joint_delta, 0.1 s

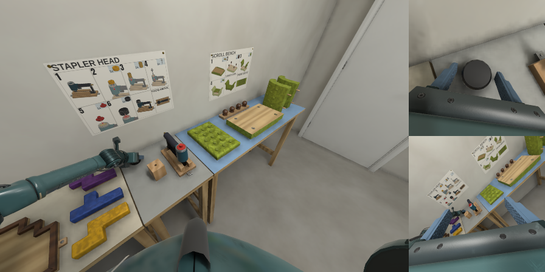R joints 140 132 -53 138 -44 89 31, 172 -354 515, 88 37 -30, 23 -88 -41, 110. L joints 54 49 -80 74 -143 34 51, 622 351 28, 67 3 -74, 3 -100 -1, 78. Torso joints 473. Base. Head -3 40. Camera 114 -4 591, 77 -4 -64, -5 -100 0

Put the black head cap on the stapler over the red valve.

L500501500501500501500469
